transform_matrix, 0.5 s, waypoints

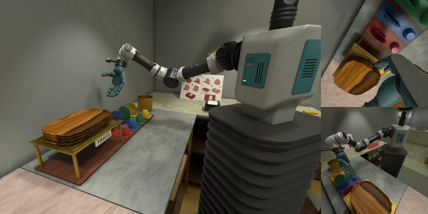R 558 -473 294, 62 75 -24, -15 -19 -97, 96, tips 15 -10 123, 21 103 125, 4 104 125, -13 105 122, -28 101 104. Base. Camera 562 360 445, -33 -89 -32, -94 35 2
matrix: 0.770 -0.155 0.620 0.558 -0.639 -0.190 0.746 -0.473 0.002 -0.970 -0.245 0.294; gripper: 0.096; thumb: 0.015 -0.010 0.123; index: 0.021 0.103 0.125; middle: 0.004 0.104 0.125; ring: -0.013 0.105 0.122; little: -0.028 0.101 0.104
base: 0.000 0.000 0.000

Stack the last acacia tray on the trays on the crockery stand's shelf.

matrix: 0.771 -0.153 0.619 0.551 -0.637 -0.189 0.747 -0.482 0.003 -0.970 -0.243 0.311; thumb: 0.015 -0.010 0.124; index: 0.021 0.104 0.125; middle: 0.004 0.105 0.125; ring: -0.013 0.105 0.121; little: -0.028 0.103 0.103
